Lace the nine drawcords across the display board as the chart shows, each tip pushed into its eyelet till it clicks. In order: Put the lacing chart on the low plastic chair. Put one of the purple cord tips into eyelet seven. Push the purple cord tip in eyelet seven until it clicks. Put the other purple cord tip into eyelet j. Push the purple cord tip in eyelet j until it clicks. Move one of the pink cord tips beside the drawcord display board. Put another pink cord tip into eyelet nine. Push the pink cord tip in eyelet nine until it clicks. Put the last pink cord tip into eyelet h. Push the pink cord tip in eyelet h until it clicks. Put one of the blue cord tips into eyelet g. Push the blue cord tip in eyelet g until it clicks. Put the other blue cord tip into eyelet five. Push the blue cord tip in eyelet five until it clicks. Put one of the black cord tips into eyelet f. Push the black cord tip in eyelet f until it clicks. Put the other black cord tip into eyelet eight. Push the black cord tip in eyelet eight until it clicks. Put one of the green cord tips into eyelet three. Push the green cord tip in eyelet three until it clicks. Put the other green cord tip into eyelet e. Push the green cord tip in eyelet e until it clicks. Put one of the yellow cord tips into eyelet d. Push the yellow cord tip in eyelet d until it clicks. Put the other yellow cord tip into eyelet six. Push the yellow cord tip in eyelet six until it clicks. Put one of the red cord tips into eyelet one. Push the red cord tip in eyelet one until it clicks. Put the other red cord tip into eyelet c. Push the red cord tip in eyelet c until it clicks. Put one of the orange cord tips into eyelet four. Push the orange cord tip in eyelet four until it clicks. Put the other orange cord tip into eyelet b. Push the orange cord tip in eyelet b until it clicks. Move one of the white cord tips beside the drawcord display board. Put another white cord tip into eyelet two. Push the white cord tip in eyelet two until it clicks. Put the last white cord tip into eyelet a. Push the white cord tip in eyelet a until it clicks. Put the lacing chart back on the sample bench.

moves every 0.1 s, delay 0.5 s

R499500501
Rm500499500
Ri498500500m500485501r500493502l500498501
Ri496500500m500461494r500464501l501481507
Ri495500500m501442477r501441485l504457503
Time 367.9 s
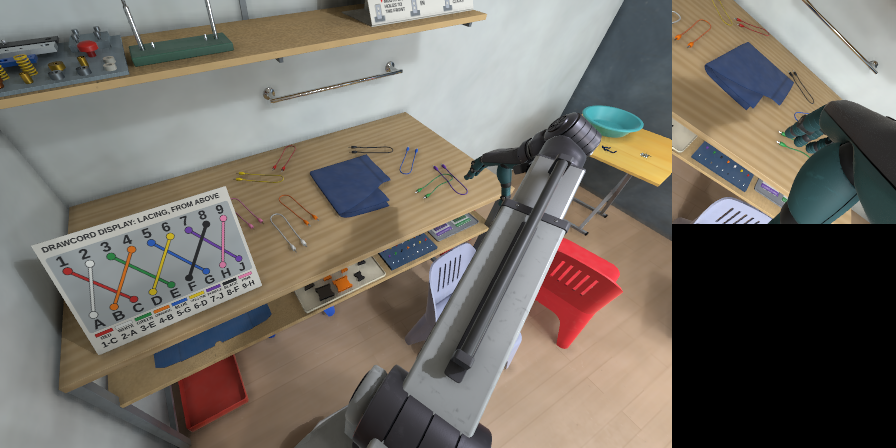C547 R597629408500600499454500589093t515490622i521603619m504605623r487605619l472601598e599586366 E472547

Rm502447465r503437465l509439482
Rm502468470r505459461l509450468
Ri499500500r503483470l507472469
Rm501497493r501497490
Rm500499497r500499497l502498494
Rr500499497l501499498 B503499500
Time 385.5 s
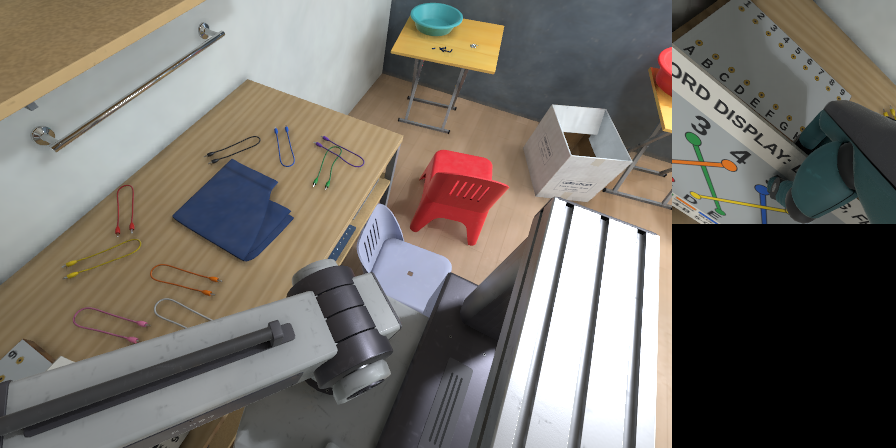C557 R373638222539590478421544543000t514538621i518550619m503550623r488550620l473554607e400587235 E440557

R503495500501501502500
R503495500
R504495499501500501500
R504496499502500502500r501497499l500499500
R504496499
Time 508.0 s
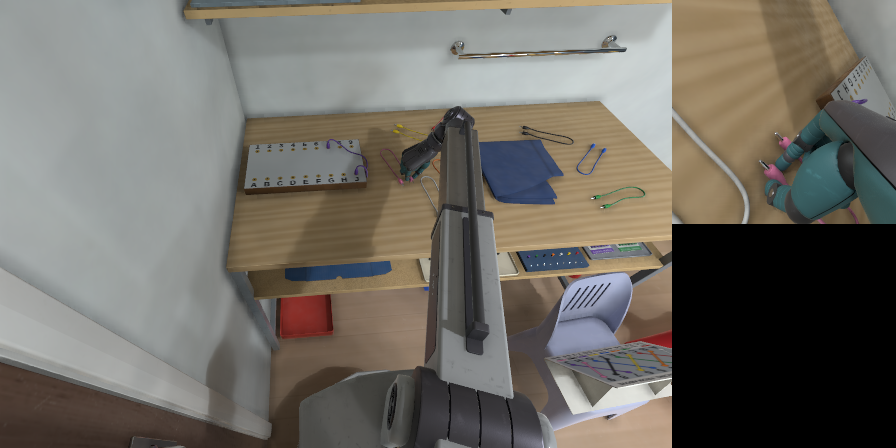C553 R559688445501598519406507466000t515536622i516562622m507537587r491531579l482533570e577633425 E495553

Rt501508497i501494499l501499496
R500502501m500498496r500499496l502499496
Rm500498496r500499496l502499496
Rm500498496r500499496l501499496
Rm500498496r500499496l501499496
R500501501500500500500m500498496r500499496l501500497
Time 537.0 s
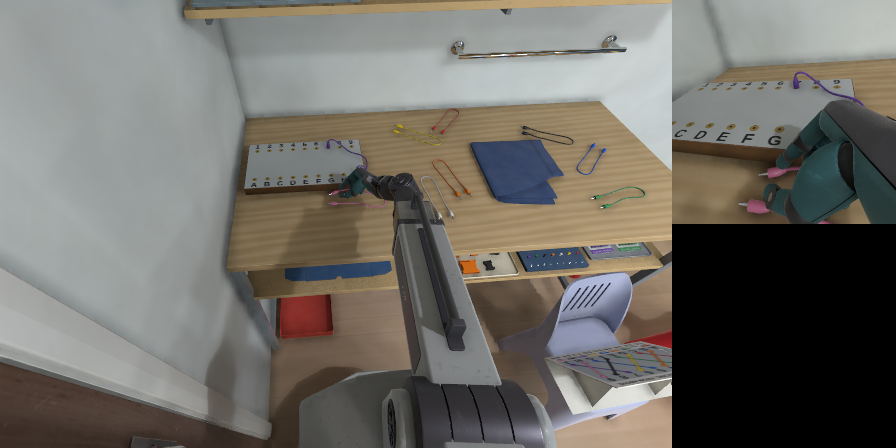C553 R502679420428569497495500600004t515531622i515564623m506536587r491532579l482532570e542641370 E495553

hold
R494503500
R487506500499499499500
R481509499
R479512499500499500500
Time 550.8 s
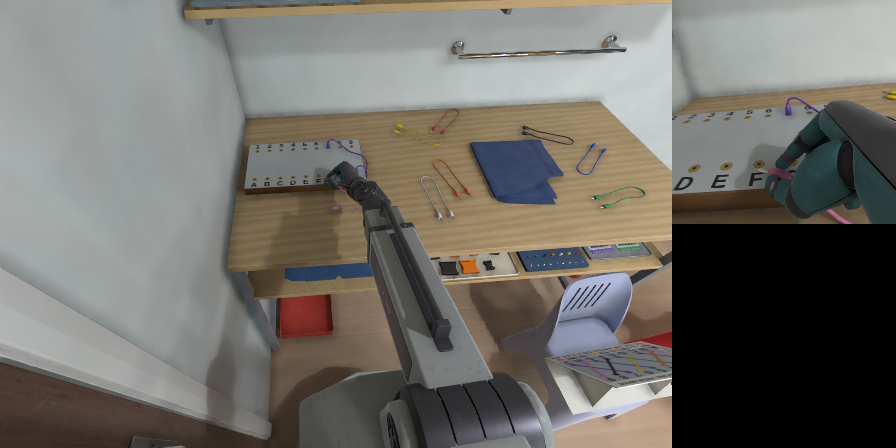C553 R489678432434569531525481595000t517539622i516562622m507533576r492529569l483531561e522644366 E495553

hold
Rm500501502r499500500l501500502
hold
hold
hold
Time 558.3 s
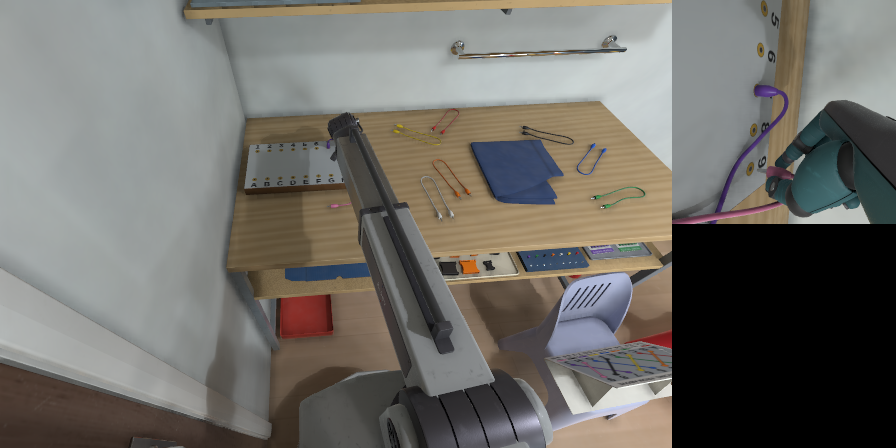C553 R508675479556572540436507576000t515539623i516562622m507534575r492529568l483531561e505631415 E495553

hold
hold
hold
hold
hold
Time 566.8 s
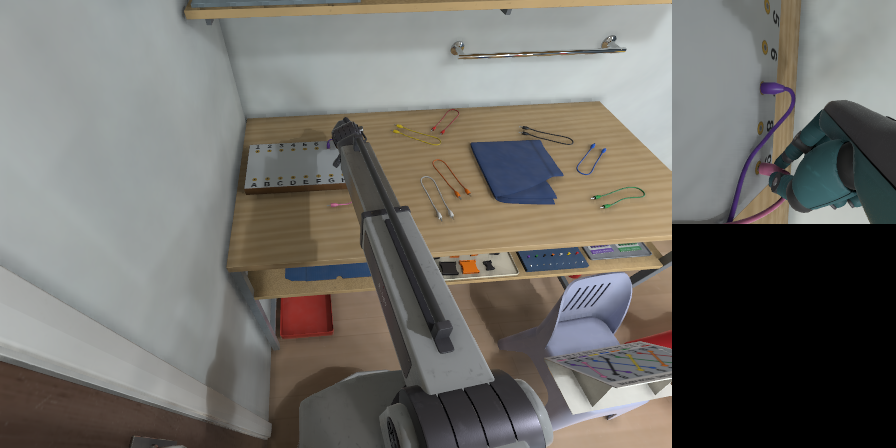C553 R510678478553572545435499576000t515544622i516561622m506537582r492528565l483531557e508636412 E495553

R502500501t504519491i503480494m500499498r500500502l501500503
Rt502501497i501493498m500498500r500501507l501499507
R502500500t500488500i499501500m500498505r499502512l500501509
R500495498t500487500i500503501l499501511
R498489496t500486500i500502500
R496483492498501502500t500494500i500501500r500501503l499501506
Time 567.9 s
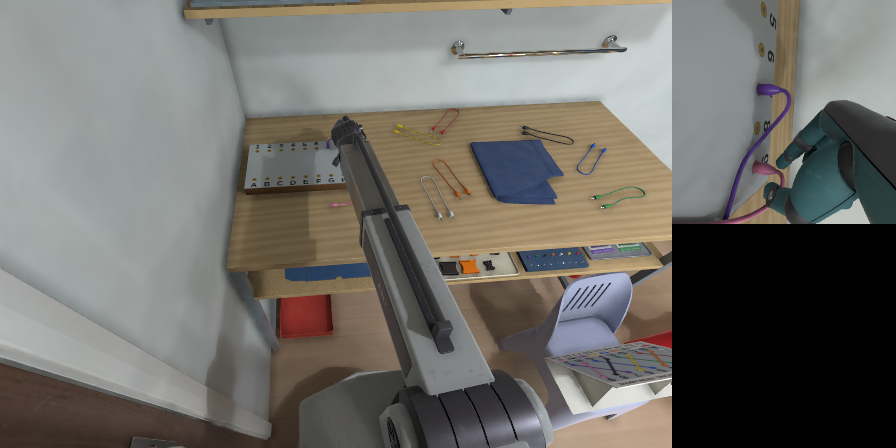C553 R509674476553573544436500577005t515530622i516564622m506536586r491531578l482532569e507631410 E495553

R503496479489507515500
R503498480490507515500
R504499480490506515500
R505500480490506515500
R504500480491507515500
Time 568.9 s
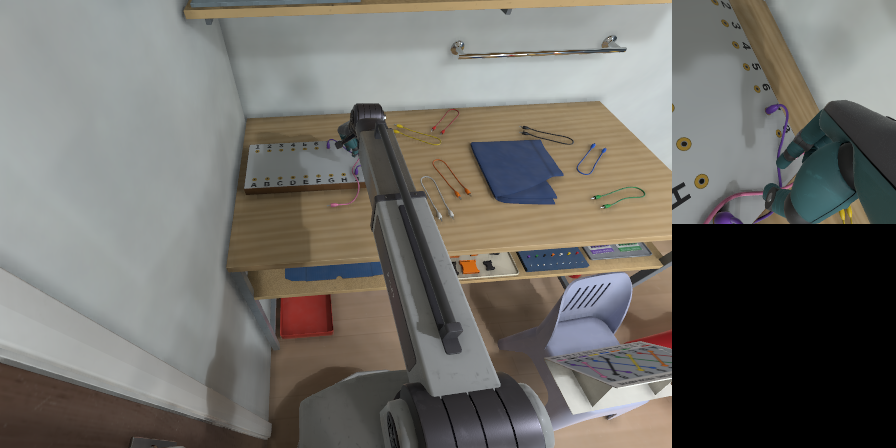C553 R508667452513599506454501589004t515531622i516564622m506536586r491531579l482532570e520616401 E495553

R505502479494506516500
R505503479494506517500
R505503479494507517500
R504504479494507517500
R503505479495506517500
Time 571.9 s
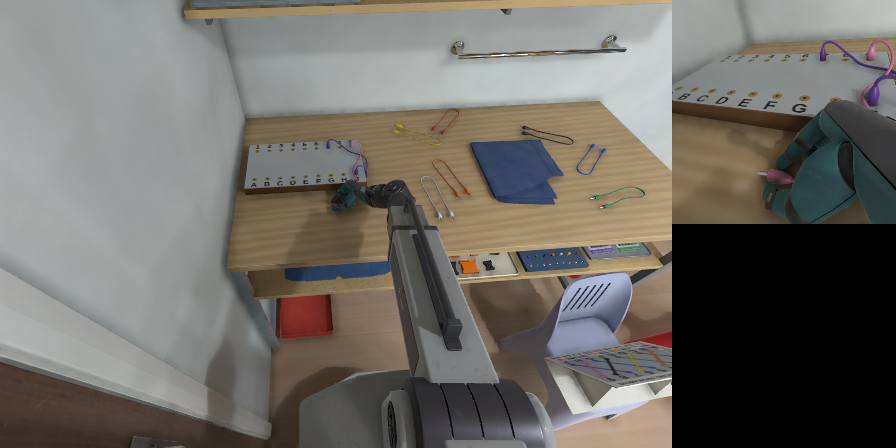C553 R495688416430570488486503599004t515531622i516564622m506536586r491531579l482532570e536647371 E495553

R500501501
hold
R500501500l500500501
Rt500503500i500502500
Rt500505500i499500500
hold
Rt500504500i500500501
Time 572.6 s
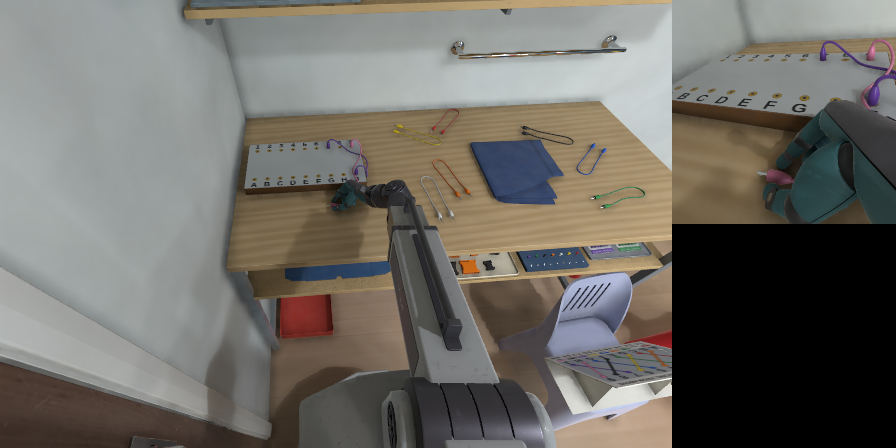C553 R495688416430570488486503599004t515531622i516564622m506536586r491531579l482532570e536647371 E495553

Rt499504500i500499500
Ri500498500
Rt499504500i500496499
Rt500504500i501495499
Rt500504500
R500502501t500502498i500502500l500501500
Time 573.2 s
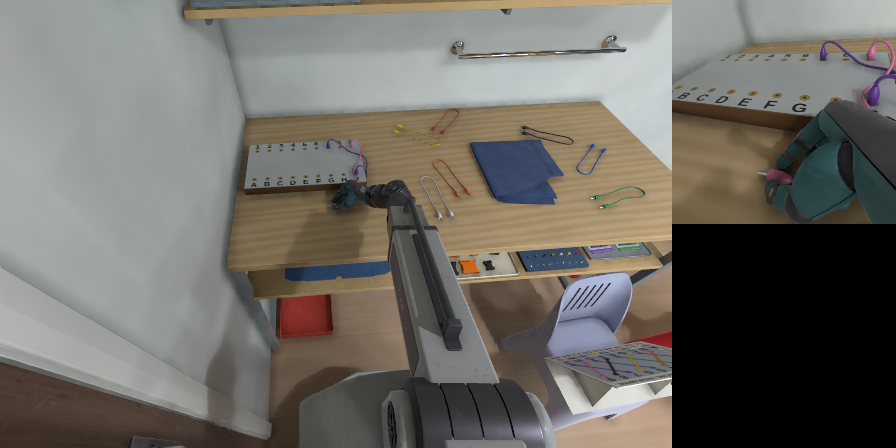C553 R495688416430570488486503599000t516536622i515565623m506536586r491531579l482532571e536647371 E495553

Rt500507497i500497500m500499496r500499496l501500497
R500501501m500498496l501499496
Rm500498496r500499496
Rt500507498i501494499m500498496r500499496l501499496
Rt500508498i501494499m500498496r500499496l501499496
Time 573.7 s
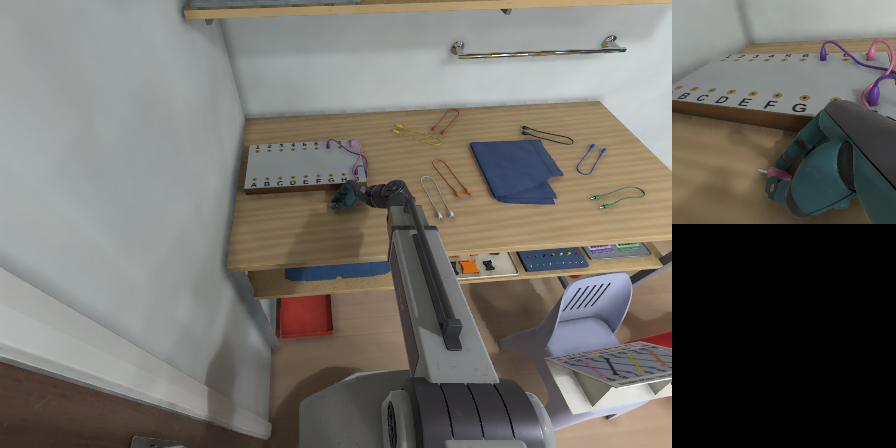C553 R495688416430570488486503599000t516538623i516562622m506536587r491531579l482532571e536647371 E495553

Ri501494499m500498496r500499496
Ri501494499m501499496r500499496l501500496
Rt500509497i501493499m501499496r500499496
hold
Rm500499496r500499496l500500498
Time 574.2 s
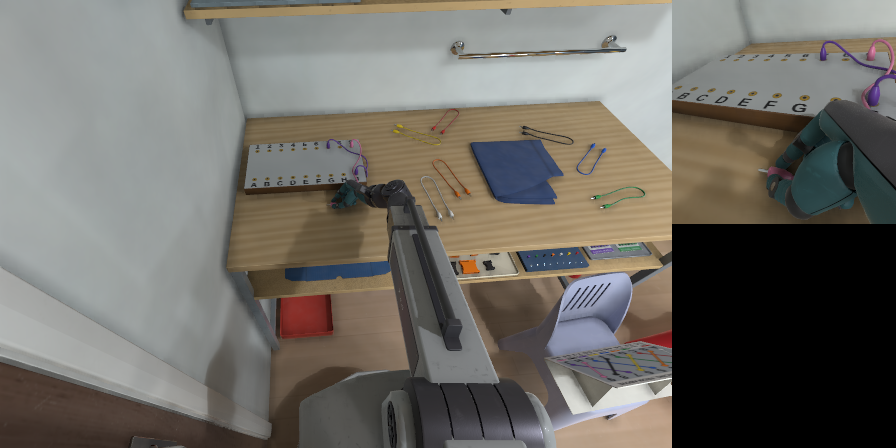C553 R495688416430570488486503599000t516540622i516562622m506535583r492530574l483531565e536647371 E495553

R500500500
Rm500499496r500500497
R500499501t500508497i501494499m500499496
R501498501t500506498i500496499r500501499l500500502
R501497501m500499499r500501500l500500503
R500494501m500500501r500501501l500500504
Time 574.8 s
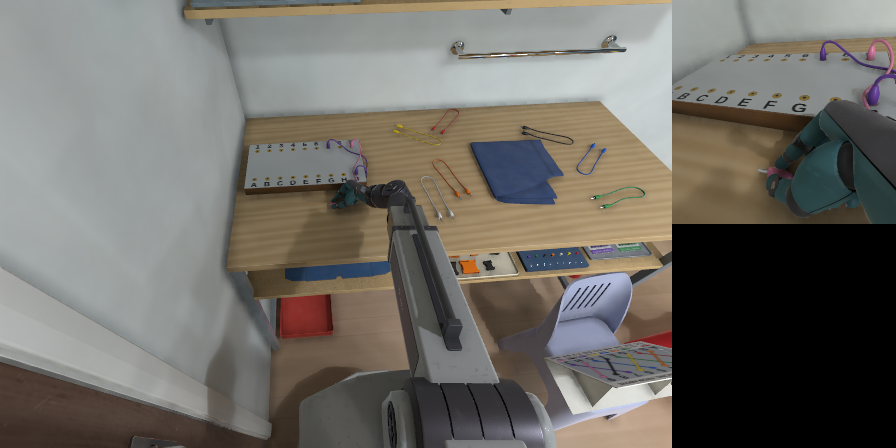C553 R495688416430570488486503599000t516540622i516562622m507534579r492528569l484531559e536647371 E495553

R499490501500501500500m500500502
R498486504501503501500
R495485508504506501500
R491486513506510500500
R487488516507513500500
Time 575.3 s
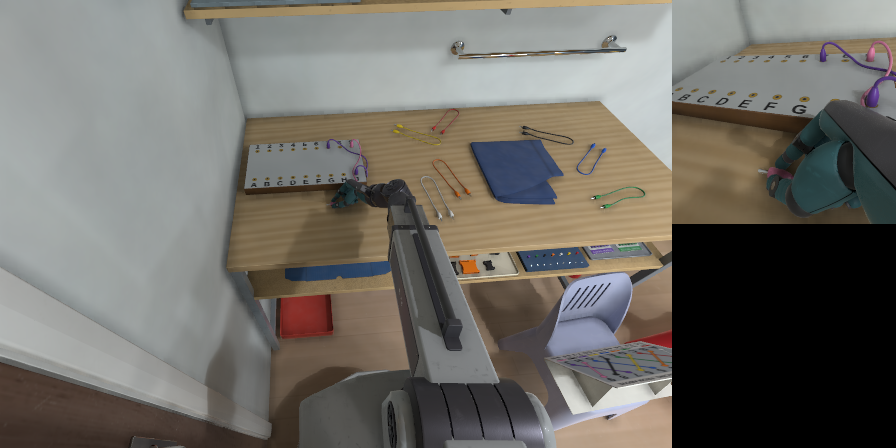C553 R495687416430570488486503599000t516540622i516562622m506533576r492529568l483531560e536646371 E495553

R486490518508515500500
R486493518509515500500t500508497i501495499
R488495516508513500500i501494499
R490498513506511499500t500509497i501493499m500500499r500500497l501500500
R492501510505509499500m500500498l501500499
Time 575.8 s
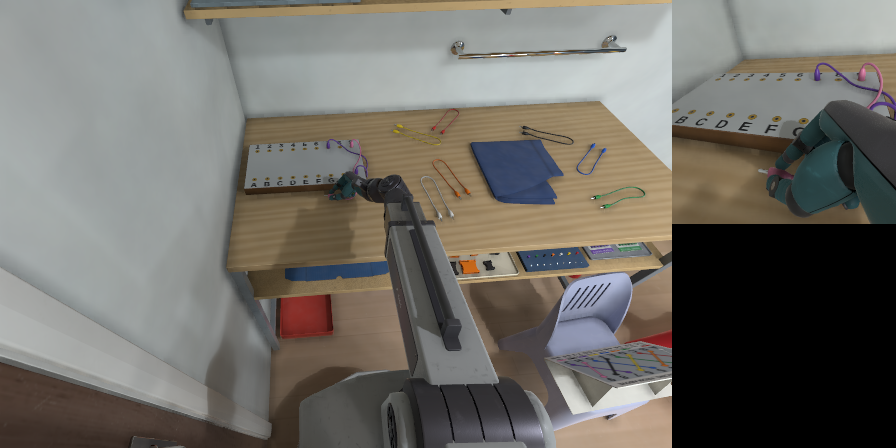C553 R491680420429570501498497600000t516540622i516562622m506533577r492530569l483531561e530641368 E495553

R495504507503505500500m500499497r500500496
R498505504502503500500t501507498i501496499m500499498
Rt501506498m500500501r499500499l500500502
Ri500496499r499500501
Rm500500503l500501503
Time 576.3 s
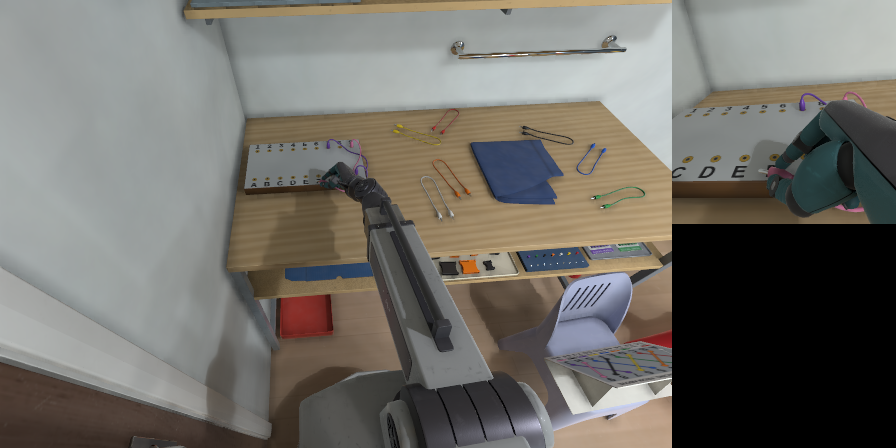C553 R485677430433569527521483596000t515540622i516562622m506533576r492530569l483531561e519643366 E495553

Rr500500501
hold
R501502501
R501506502
R501509502
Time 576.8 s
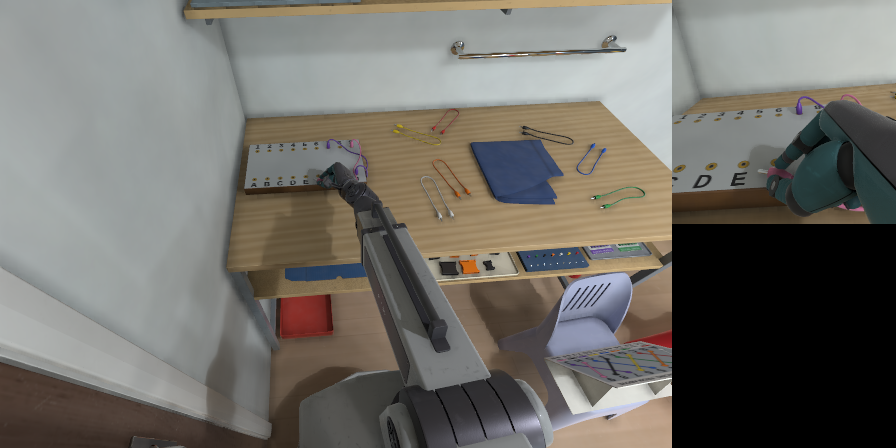C553 R484678431434568531525481595000t515540622i516562622m506534576r492529569l483530561e517645365 E495553

R501508502
R501507502
R501506502499500501500
R501506502
Rt497505498i501496499m500501502l501500502
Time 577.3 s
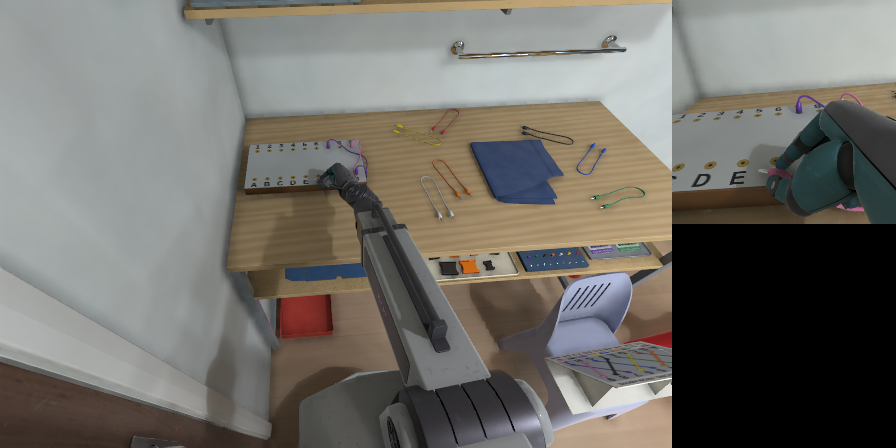C553 R484680431434568531525481595000t516540622i516562622m506533577r492529570l483531562e517646366 E495553

Rr499500500
R500503501
Rt496504498
R500502501t497508497i501491498r500500499
R500501501t498512495i501486497m500499498r500500497l501500499
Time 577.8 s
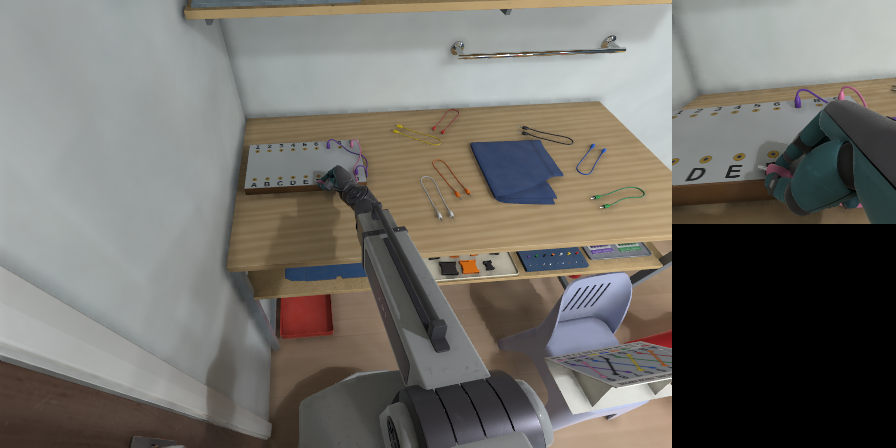C553 R484682432433568531525481595000t518541622i516563622m506533577r492529570l483531562e518648367 E495553

R500500501i501485497m501499496r500499496l501500497
R500498501t500512495m501499496l501500496
R500494501i502487497m501499496r500499496l501500497
R500488501t501511496i501492498m500499496r500500496l501500497
R500482502500499499500t501508497i501496499l501500500
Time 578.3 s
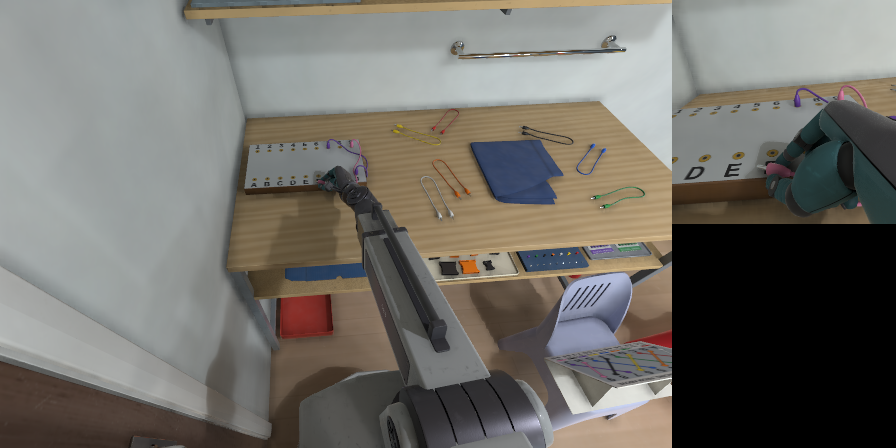C553 R484682432434568531525481595000t516541622i516564622m506534578r492530571l483531563e518648367 E495553

R501475505499498496500m499500500r500501499l501500502
R502469509497496493500m500500502l501500503
R503467513496495490500t501509497i501494499m500500503r500501501l500500503
R504469516496494488500t501507498
R504472517496494486500i500495499
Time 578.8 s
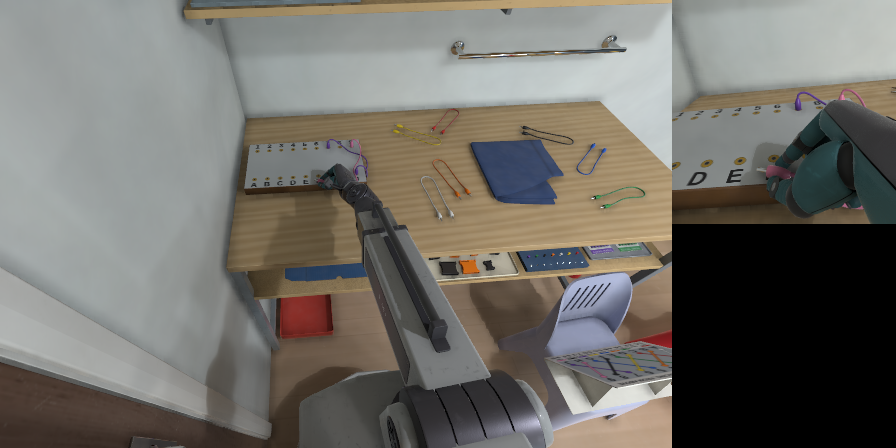C553 R484678432434568531525482595000t515539622i516562622m507533573r492529566l483531558e517644367 E495553

R504474517496493486500m500500502l501500502
R504476517496493486500
R505479516497493485500
R506481515498493485500
R508484514498493485500
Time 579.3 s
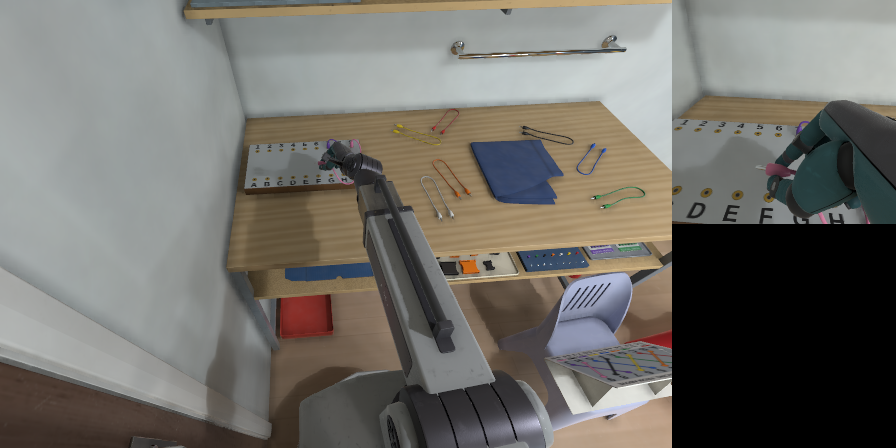C553 R486663438445581521513484598000t515540622i516562622m507533574r492530568l483531560e517624377 E495553

R510487514499492485500
R511489512499492485500
R513492511499492485500
R516495510500492484500
R518498508501492484500
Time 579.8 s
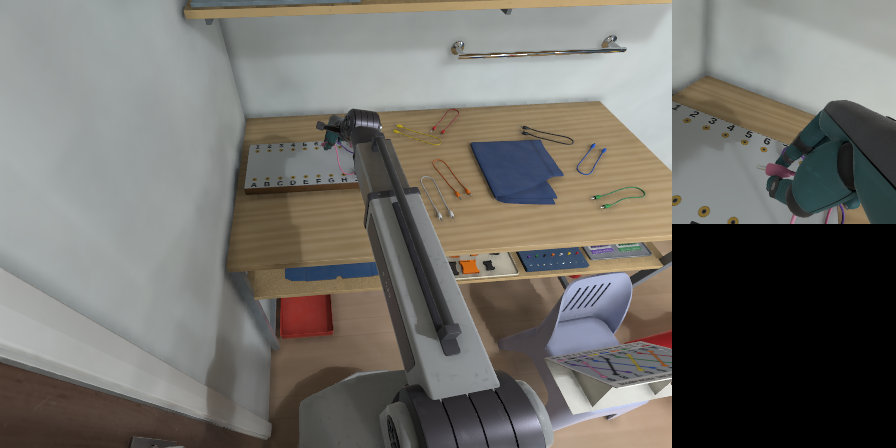C553 R489651446468594510496489599000t515540622i516562622m507533575r492530568l483531561e514608390 E495553

R519500507502492485500t501508497r499500499
R521503506502492485500
R521506505503492484500
R520507503503491484500
R518508501503491484500
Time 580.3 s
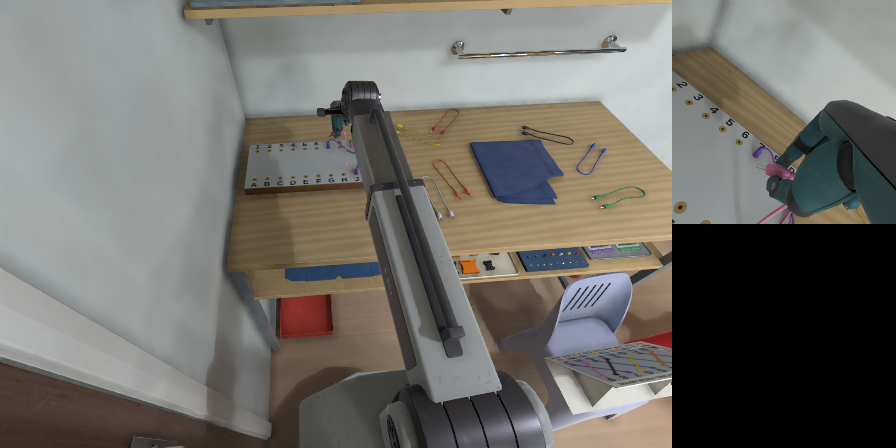C553 R497647452496600506478493597000t515540622i516562622m507533575r492530568l483531561e514601398 E495553

R514510499504491485500
R508511496505491485500
R502511493506491485500
R494514488506490485500
R483517483506490485500
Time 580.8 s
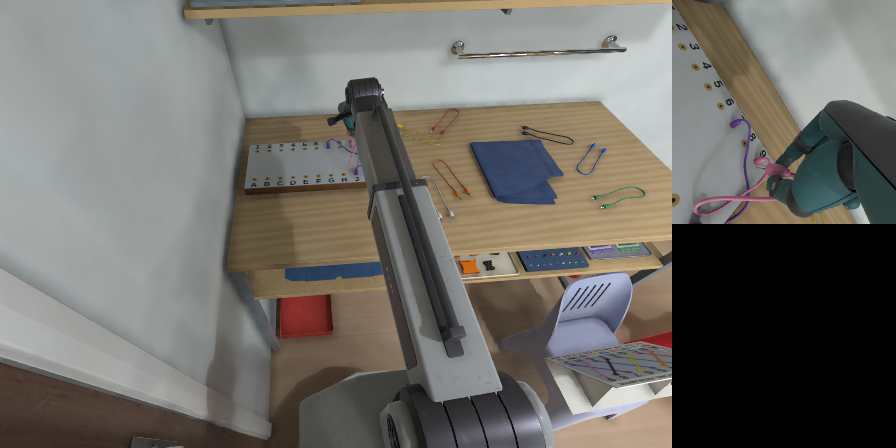C553 R509649454524596512461498592000t515540622i516562622m507533575r492530569l483530561e516603399 E495553

R477521480507491486500
R476529480506492488500
R481533485504493492500
R490532492502496496500
R496527497501499498500t502508497r500500499
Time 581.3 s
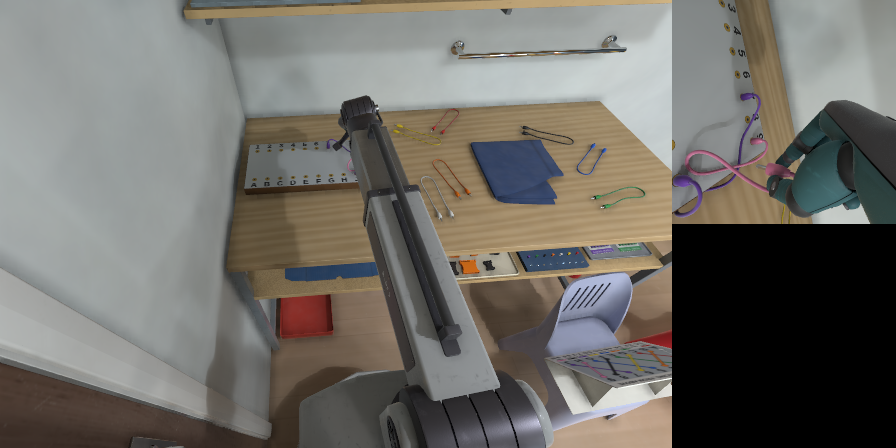C553 R511656451546584528445502583000t515540622i516562622m507533575r492530569l483530561e509612389 E495553

R499519499
R500510500
R501504501
hold
hold
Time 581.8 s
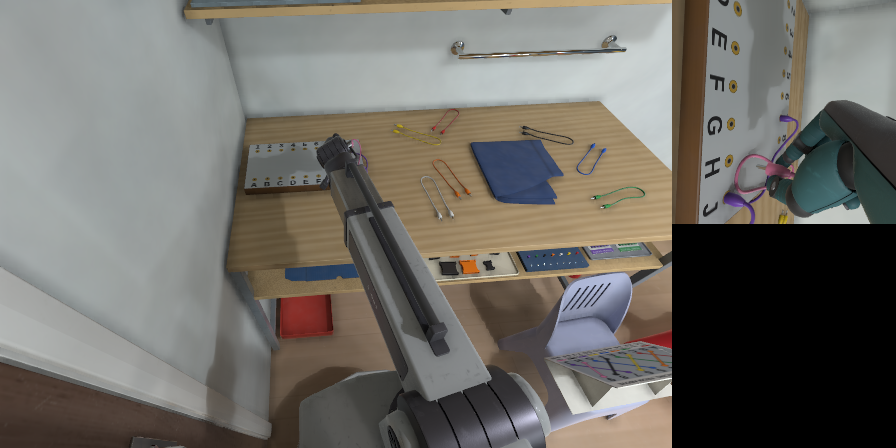C553 R502671443555572541436505577000t515540622i516562622m507533575r492530569l483530561e501629379 E495553

R503501500
R505502501499500499500
R504503501
R502504501
R501504500
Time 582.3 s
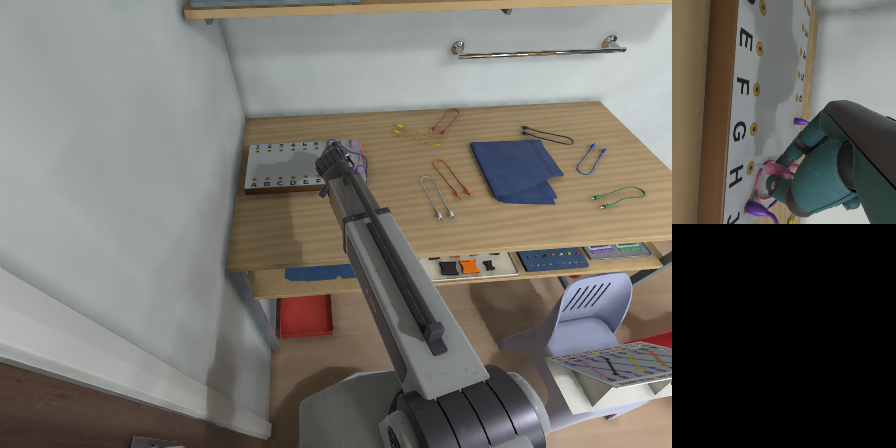C553 R501675443556572541436506577000t516540622i516562622m507533575r492530569l483530561e501631379 E495553

R501503500
R501502501
R501503501
hold
Rt501509497i501494499
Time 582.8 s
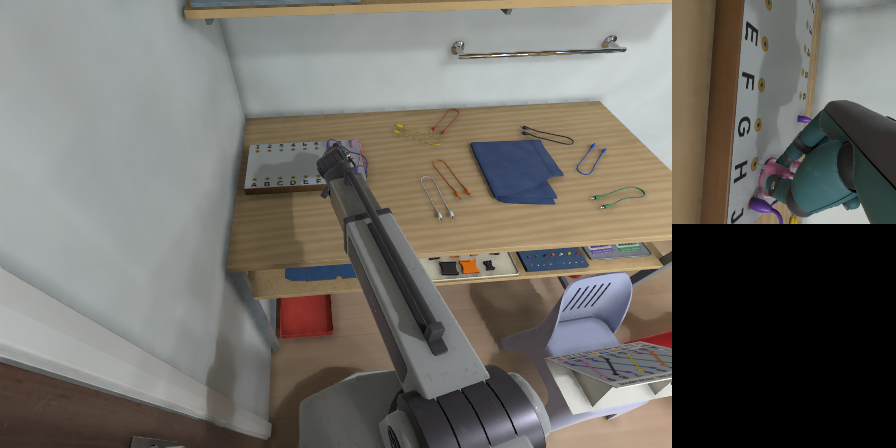C553 R502676443556572541436507577000t516540622i516562622m507533575r492530569l483530561e501632380 E495553

Rt501510497i501493499m500500499r500500498l501501500
Rt501511496i501491498m500500498r500500496l501501499
Rt502513495i501489497m500500497l501500498
R501502501t503514494i502488497m500499497r500500496l501500498
R501503501m500499497r500499496l501500498
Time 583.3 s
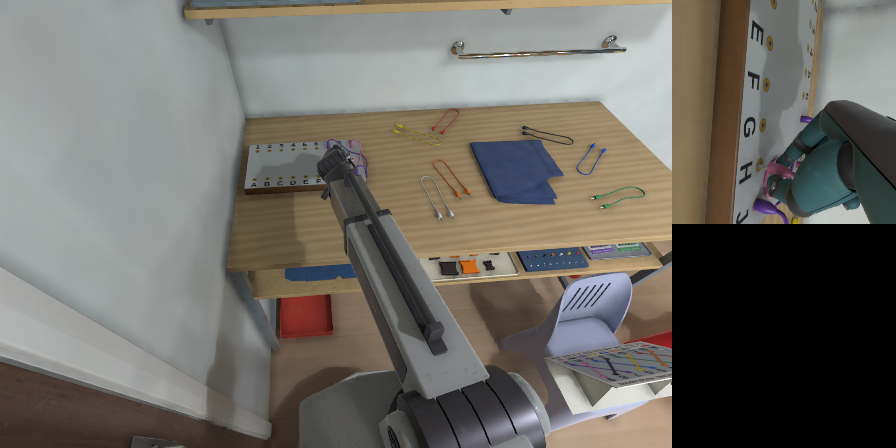C553 R502677443556572541436507577000t515540622i516562622m507533575r492530569l483530561e501633380 E495553

Rt503513495
hold
hold
R501500500
R501497500
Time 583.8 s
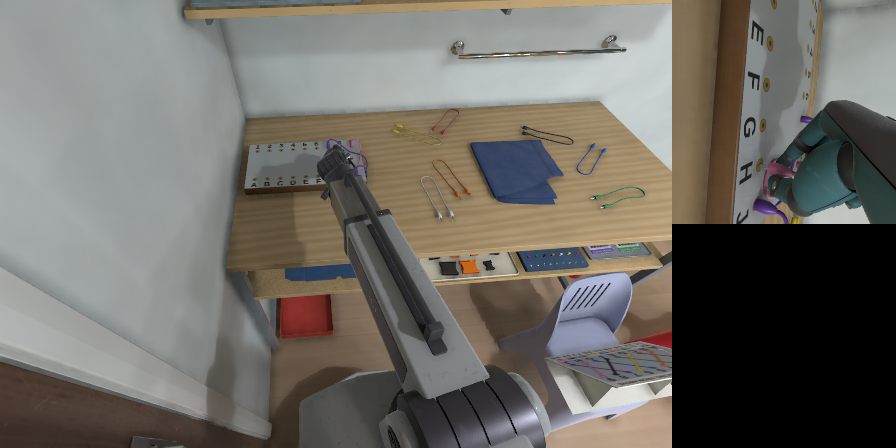C553 R502677443556572541436507577000t515542622i516562622m507533572r492529565l483531558e501633380 E495553

R500495501
R500494501t502509496i501492498m500500498
R501496501t501506498i500495499m501500500r499501500l501500502
Rm500500502r499501501l501500503
R501500500m500500504r499501502l501500504
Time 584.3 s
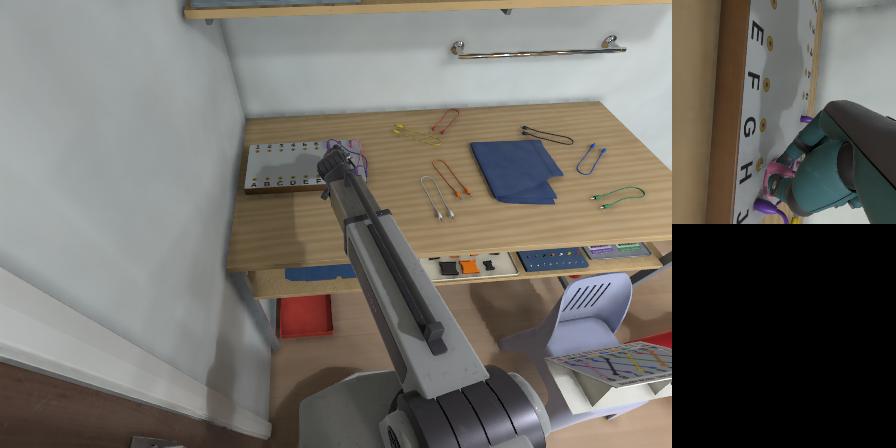C553 R502677443556572541436507577000t516541622i516562622m507533572r492529564l483531557e501632380 E495553

Rr500500502l501500504
hold
hold
R501501501500500499500i501494499m500501503r499500500
R501502501501500498500
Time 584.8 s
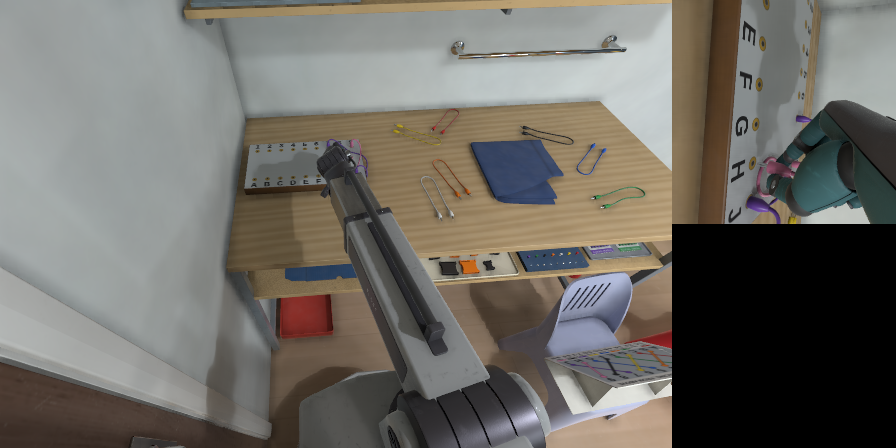C553 R502675443556572541436507577000t516541622i516563622m507533573r492530566l483531559e501631380 E495553

R501503501
R501504501
R501503501
R501503501
R501503500
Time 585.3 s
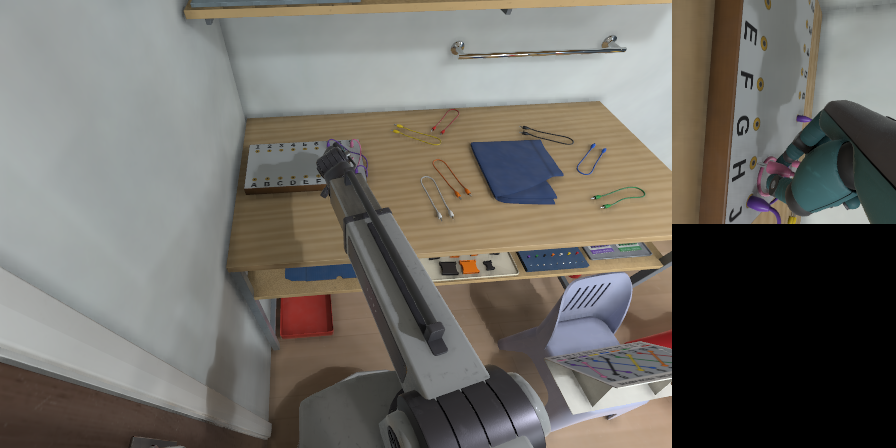C553 R503676443557571541436507577000t516541622i516563622m507533575r492529569l483530561e501632379 E495553

R501503500
hold
Rt499506498i501496499
R500500501t499508497i501494498m500499499r500500497l501501500
Rt499509497i501493498m500499497r500500496l501500499
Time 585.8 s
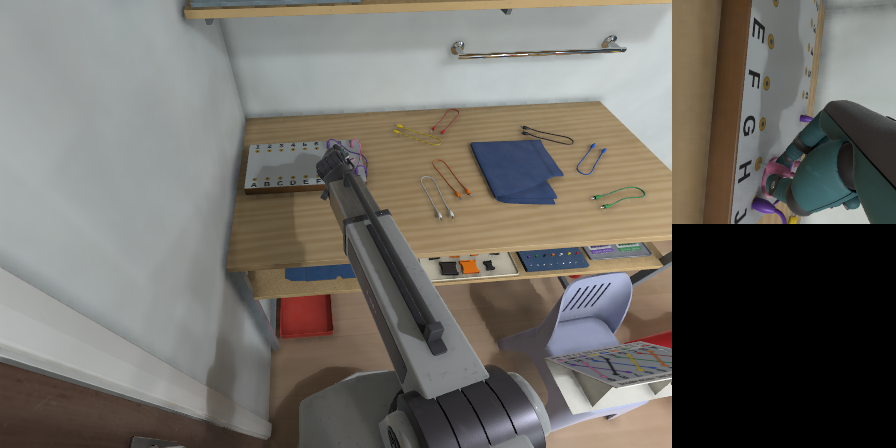C553 R503677443558570541436507577000t516541622i516562622m507534575r492530569l483530561e501633379 E495553

Rt499506498i500496499l501500498
Rt499504499i500498500m500499499l501500500
R501497501m500499501r500500499l501500502
R501494501m500499502r500500501
R500487501499501501500t500506498i501497499
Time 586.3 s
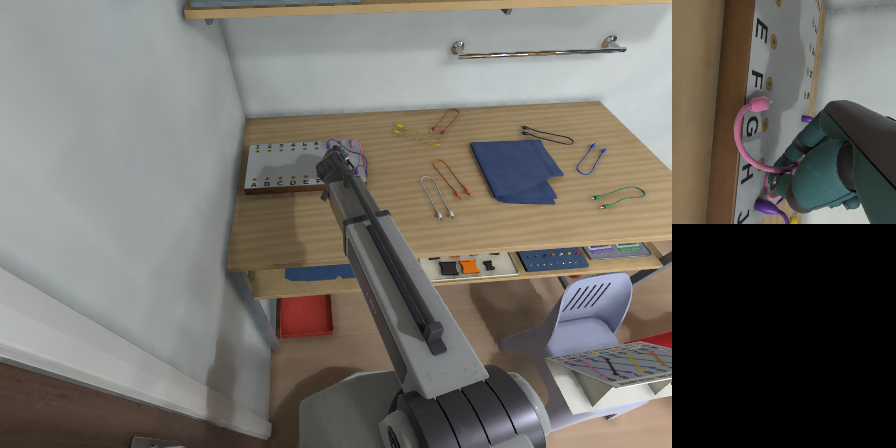C553 R502678443558570541436507577000t517546621i517557621m507534574r492530568l483531560e501634380 E495553

R499480501498502502500l501501502
R496479503497505504500i501496499
R494482506495509507500t499507498i500495499
R493488507494510508500t498498501i498509502m500503512r499502510l499502510
R496495505497506505500t499502500i499506501
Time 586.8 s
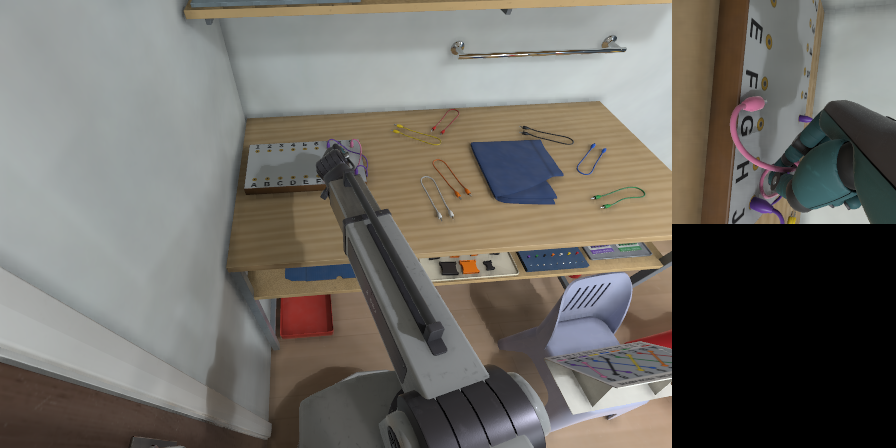C553 R502675443558571541437507577000t516545621i517557621m506534575r492529568l483530560e501631380 E495553

Ri500502500
Ri500496499
Ri500501500m500501505
hold
hold
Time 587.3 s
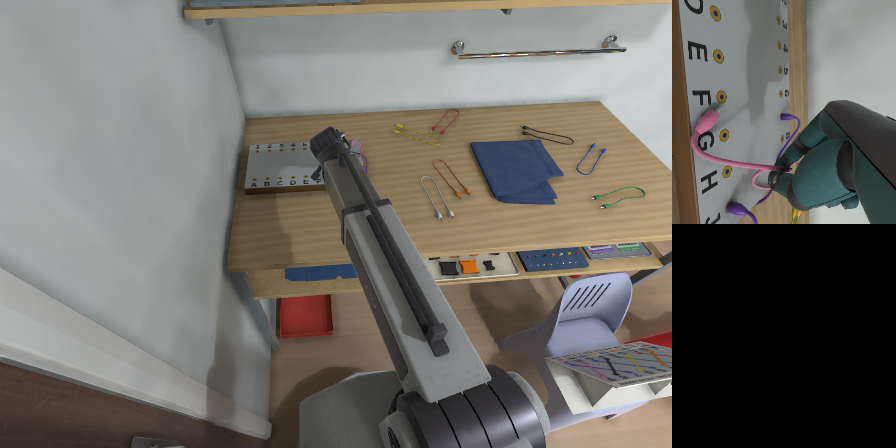C553 R499667445554579528446507584000t517544622i516563622m506535580r492531576l482532568e497621386 E495553

Ri499502501
hold
Rt498503498i500501500r500500499l501500500
Rt499509496i501495499m500499500r500499496l501499498
Rt499513495i502490498m501498496l502499496
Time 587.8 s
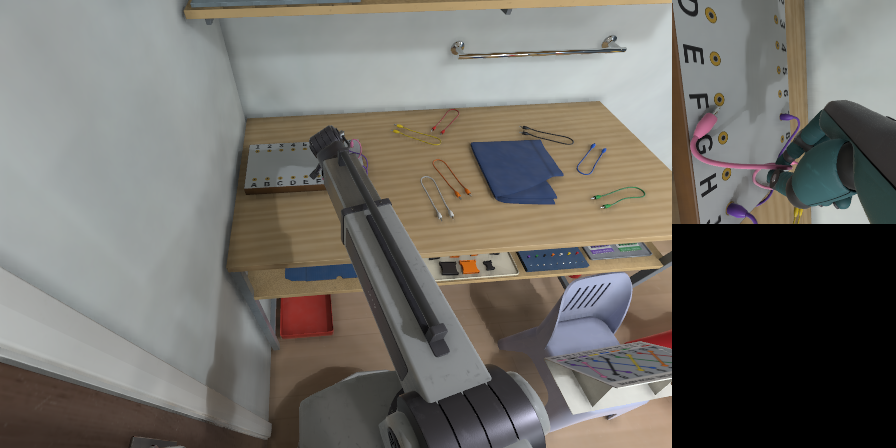C553 R499667445554579528446507584000t518546622i516563622m506536583r491532578l482533570e497622386 E495553

Rr500499496
R500500501499501501500m501499496r500499496l502500496
R499501502499502502500t498509496m500499496r500499496l501499496
R497501504498504504500r500499496l501499496
R495502506497506505500m500499496r500499496l501499496
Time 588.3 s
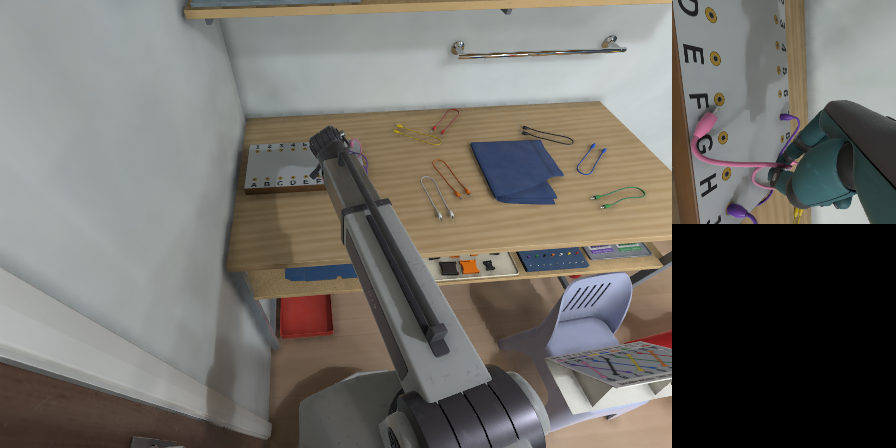C553 R499667445554579528446507584000t518550620i516561622m506535582r491531576l482532568e497622386 E495553

R493502508496507507500m501499496r500499496l501500496
R492503509495508509500m501499496r500499496
R491503509495510510500m501499496r500499496l500500498
R490504510495511511500r500500496l500500498
R490504510496511511500r500500496
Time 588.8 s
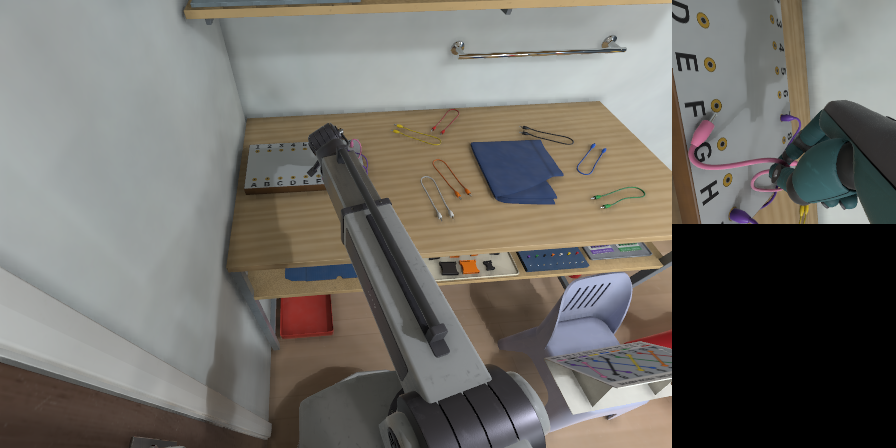C553 R498668446552583523451507587000t518551621i516561622m506536580r492530571l483530562e496621389 E495553

R491504510496511512500r500500496
R491504510496511512500
R490504510497511512500r500500497
R491504509498510511500
R492504508498509510500
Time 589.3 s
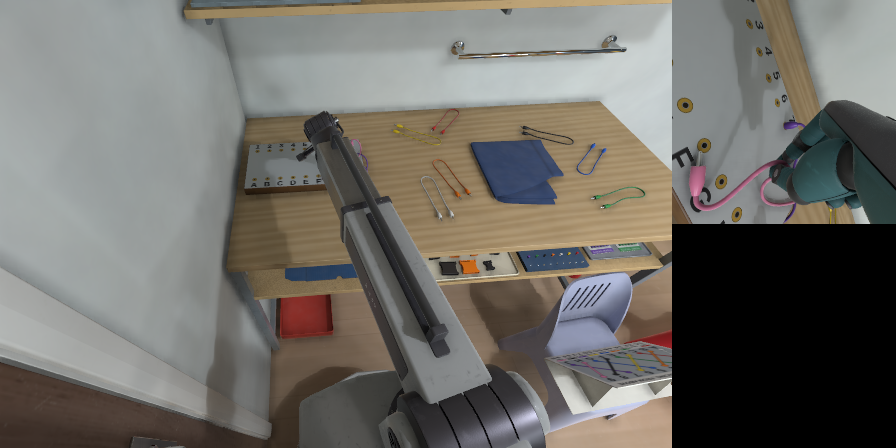C553 R491670451538592506467507594000t518551621i516562622m506536580r492529566l483530557e493619399 E495553

R494503506499507509500
R495502505500506507500
R497501504500504505500
R498501502500502503500
R500501501500501501500
